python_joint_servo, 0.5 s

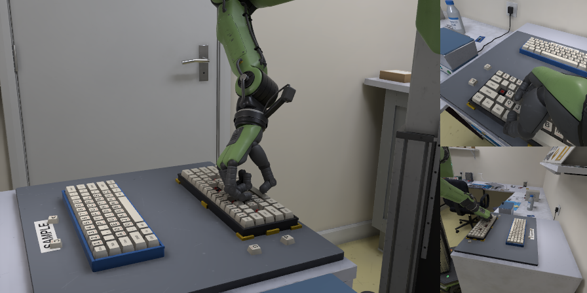R joints -56 78 129 -29 111, 297 -287 36, 4 45 -89, 93 -34 -13, 12, tips 17 27 106, 18 64 106, 6 44 74, -10 41 66. Torso joints 769. Base. Camera 1009 83 364, -81 -51 -28, -54 84 1
arm.servo_j([-0.969, 1.360, 2.245, -0.515, 1.937])
arm.gripper.move(0.012)
arm.move_thumb(0.017, 0.027, 0.106)
arm.move_index(0.018, 0.064, 0.106)
arm.move_middle(0.006, 0.044, 0.074)
arm.move_ring(-0.010, 0.041, 0.066)
torso.move(0.769)
base.move(0.000, 0.000, 0.000)

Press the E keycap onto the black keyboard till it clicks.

arm.servo_j([-0.975, 1.463, 2.351, -0.745, 2.126])
arm.gripper.move(0.017)
arm.move_index(0.016, 0.072, 0.110)
base.move(0.000, 0.000, 0.001)
